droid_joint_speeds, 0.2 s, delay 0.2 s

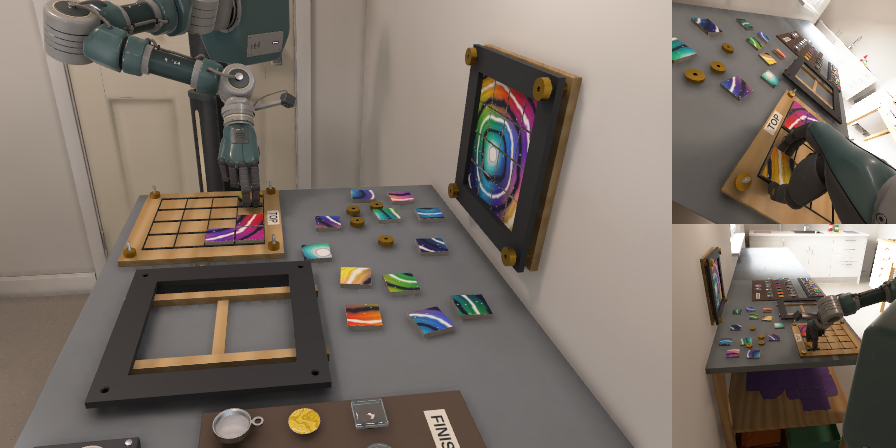R joints 66 84 -89 125 35 -75 99, 431 -370 27, 0 0 -100, 72 -69 0, 45, tips 15 17 124, 24 77 125, 7 77 125, -10 43 56, -22 42 51. Torso joints 665. Base. Camera 1139 -1023 452, -53 71 -46, 79 61 2

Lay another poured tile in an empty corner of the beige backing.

[0.00, 0.00, 0.00, 0.00, 0.00, 0.00, 0.00, 0.45, -0.001, -0.021, 0.001, 0.000, 0.021, 0.000, 0.000, 0.022, 0.001, 0.000, 0.000, 0.000, 0.000, 0.000, 0.000, 0.000, 0.000, 0.000, 0.00]
